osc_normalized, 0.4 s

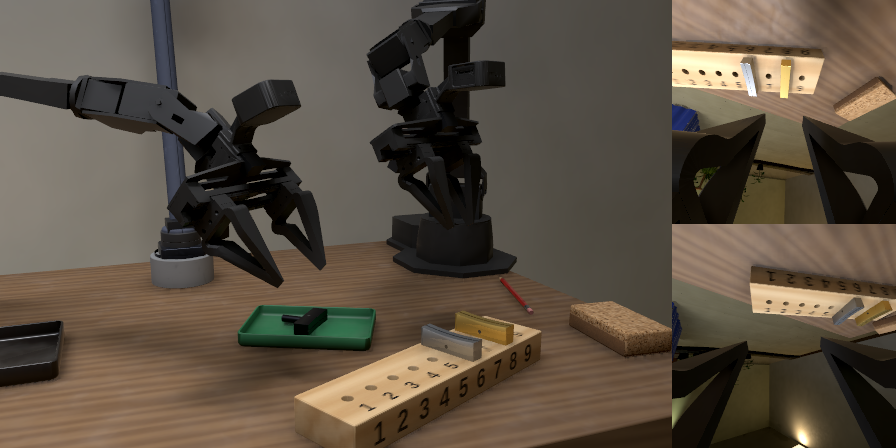R 491 52 142, 58 45 -67, -61 79 0, 66. L 438 253 164, 46 19 -87, -40 92 -1, 34. Camera 1049 -109 292, -92 33 -19, 34 94 -1

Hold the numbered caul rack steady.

done
